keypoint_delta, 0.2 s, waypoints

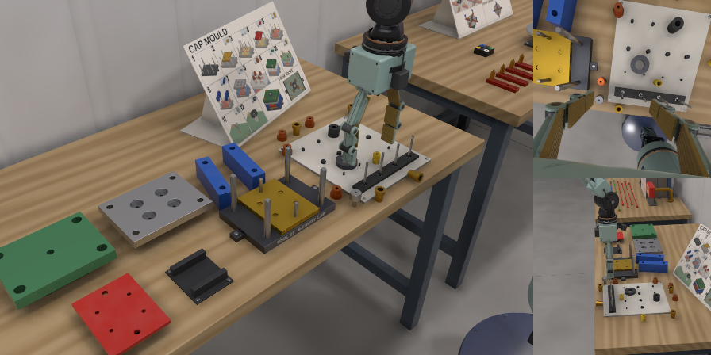R 239 661 1013, 0 100 0, 75 0 66, 126. Camera 780, 0 60 80, 100 0 0

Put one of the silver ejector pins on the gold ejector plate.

R500503500531501525469500475
